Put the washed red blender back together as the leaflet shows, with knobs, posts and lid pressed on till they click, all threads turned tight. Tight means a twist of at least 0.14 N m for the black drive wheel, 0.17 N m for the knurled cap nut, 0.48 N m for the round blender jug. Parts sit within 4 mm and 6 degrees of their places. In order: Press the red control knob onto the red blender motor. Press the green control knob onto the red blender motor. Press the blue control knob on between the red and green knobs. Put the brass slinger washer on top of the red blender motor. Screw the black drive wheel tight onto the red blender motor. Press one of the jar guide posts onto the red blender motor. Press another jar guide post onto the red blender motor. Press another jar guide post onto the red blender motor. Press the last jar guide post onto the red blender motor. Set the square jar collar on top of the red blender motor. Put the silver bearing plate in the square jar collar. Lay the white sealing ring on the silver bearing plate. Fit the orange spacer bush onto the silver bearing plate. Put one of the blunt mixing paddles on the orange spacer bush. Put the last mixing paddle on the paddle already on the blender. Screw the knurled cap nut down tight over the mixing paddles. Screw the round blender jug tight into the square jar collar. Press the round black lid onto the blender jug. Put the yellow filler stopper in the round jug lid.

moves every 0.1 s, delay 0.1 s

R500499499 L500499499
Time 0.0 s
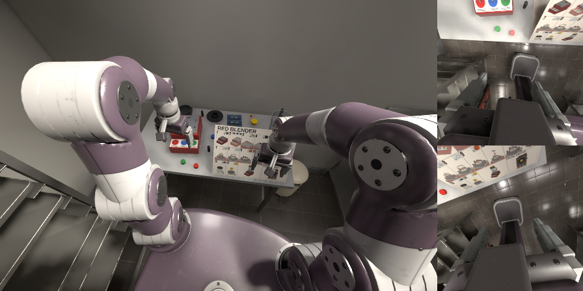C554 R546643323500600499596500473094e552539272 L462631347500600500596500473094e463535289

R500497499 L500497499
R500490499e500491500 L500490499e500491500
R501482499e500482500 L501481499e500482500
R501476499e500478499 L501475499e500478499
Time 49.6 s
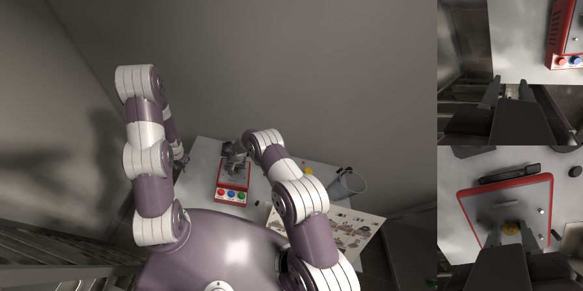C554 R522712358500600500599500483040e534598319 L456684346500600499591499458039e457558331

R511477501500495499509
R528477504500488500500
R545484507500481500500
R556497509500476500500
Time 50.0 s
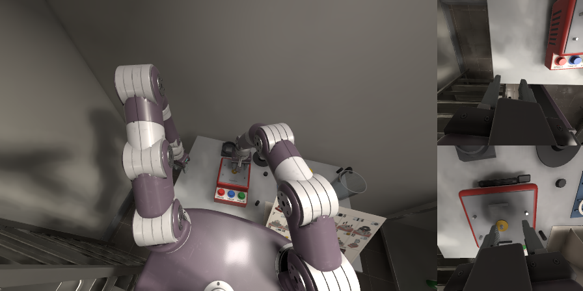C554 R534703360500600500600500501049e542591319 L456684346500600499591499458039e458558331

R561508510500474500500
R561517510500472500500
R558524509500471499500
R553534508500472499500
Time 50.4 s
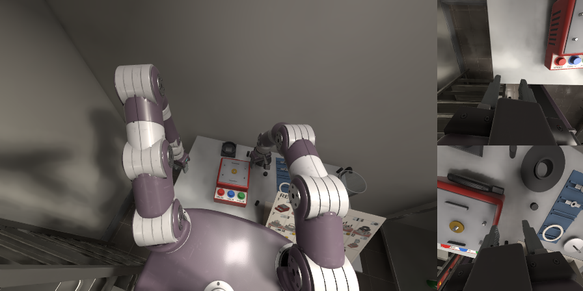C554 R559710365499600499591501541049e558598322 L456684346500600499591500458039e457558331

R545541507501473499500
R532547504501475499500
R519546502501479499500
R509535500501485499500
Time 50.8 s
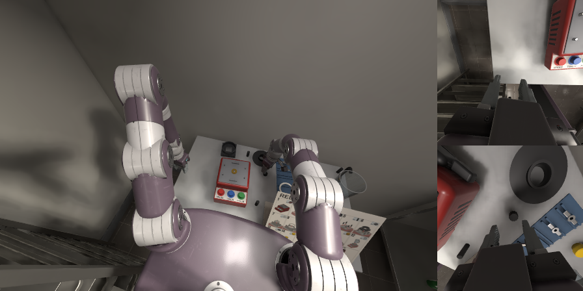C554 R573729368499600499570501571049e567619323 L455684346500600499591500458039e457558330

R502522499501491499500
R500510499
hold
hold
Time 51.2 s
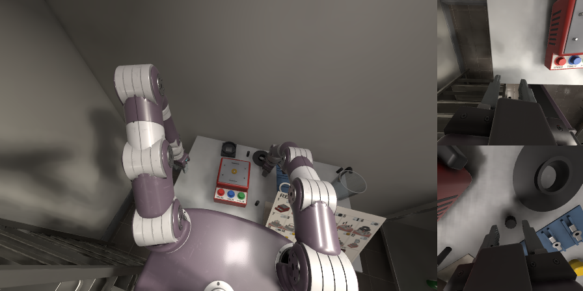C554 R574735368500600499564500577049e567625323 L456684346500600499591500458039e457558331

hold
R500507499
R500514499
R500515499
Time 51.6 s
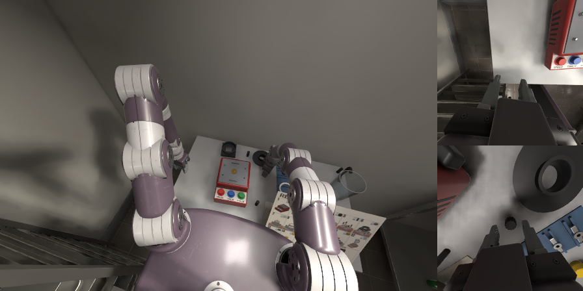C554 R574738368500600499564500577049e567629323 L456684346500600499591500458039e457558331

R500512500
R500507499
hold
hold
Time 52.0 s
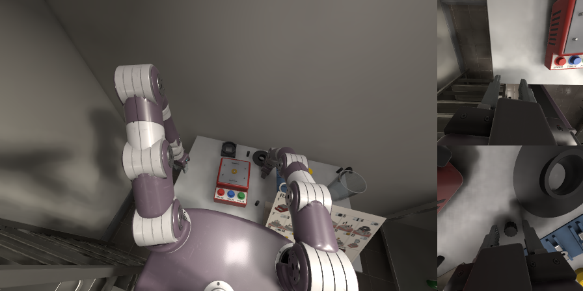C554 R574742368500600500564500577049e567634322 L456684346500600499591500458039e457558331

R500499499500500501460
R501499499500500501460
R501499499500500500460
R500499499500500500474
R500498499500499500500
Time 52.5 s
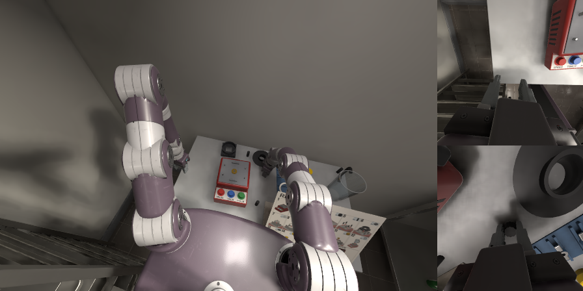C554 R574742368500600499564501577026e567634322 L456684346500600499591500458039e457558331

R500490499501497500500
R500479499501494500500
R498469498500486500500
R495463497499478500500
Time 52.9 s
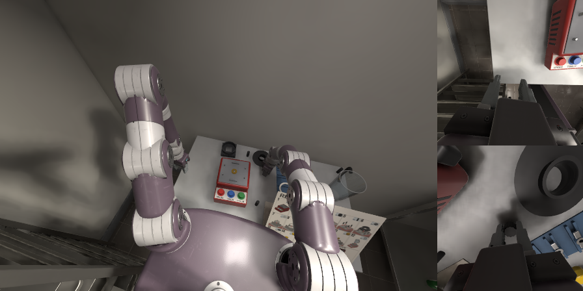C554 R574736368500600500558500581026e567624323 L456684346500600499591500458039e457558331

R490460497499473500500
R484460496499470500500
R478462495499467500500
R473466493499466500500
